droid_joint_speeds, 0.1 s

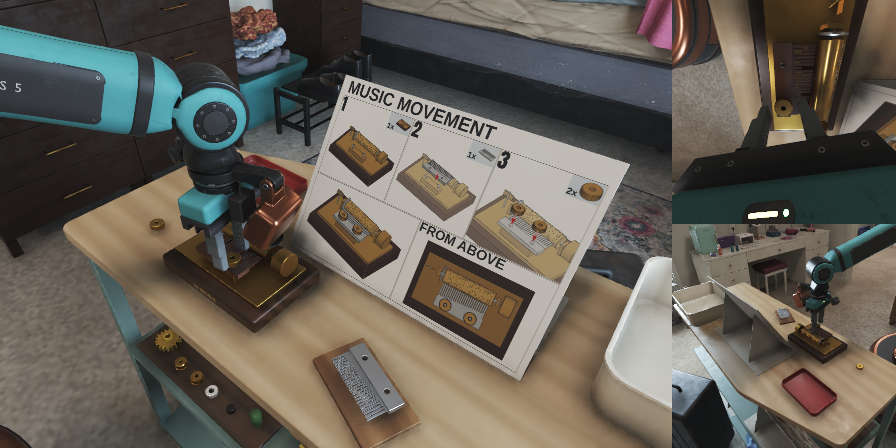R joints 15 5 106 0 69 54, 665 -163 848, 0 0 -100, 93 36 0, 39. Camera 443 -643 1304, 52 59 -62, 75 -66 1

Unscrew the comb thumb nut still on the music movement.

[0.00, 0.01, 0.01, 0.00, -0.02, 0.00, 0.64]
